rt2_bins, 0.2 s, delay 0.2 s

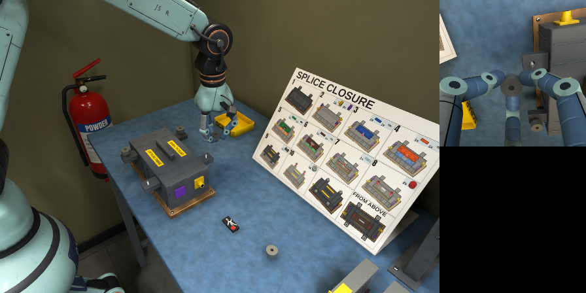R 470 -78 150, 0 0 -100, -79 62 0, 20, tips 0 -19 146, 15 8 146, -15 9 146. Base. Camera 121 -600 581, 46 66 -60, 81 -59 -2

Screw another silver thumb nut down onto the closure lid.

0 125 128 119 128 128 142 247 128 128 128 128 128 128 128 128 128 128 128 128
